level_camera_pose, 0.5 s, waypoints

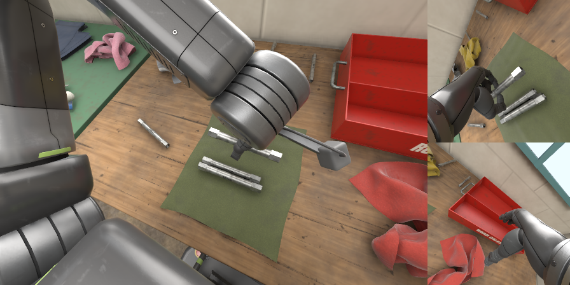R 365 188 117, 0 100 0, 40 0 92, 96, tips 15 -12 123, 21 106 124, 4 106 125, -13 107 122, -28 104 102. L 15 343 190, -35 93 -8, -43 -23 -87, 8, tips 18 -31 107, 18 -61 107, 7 -45 63, -10 -43 56, -22 -42 51. Base. Head 30 47. Camera 1191, -10 85 51, 99 12 0
R591547279500600500540500592096t500500500i500500500m500500500r500500500l500500500 L504586298465593492457477413008t500500500i500500500m500500500r500500500l500500500 B500500500 E500500

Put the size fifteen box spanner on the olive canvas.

L501593293465593490461476411000t500495498i501507497
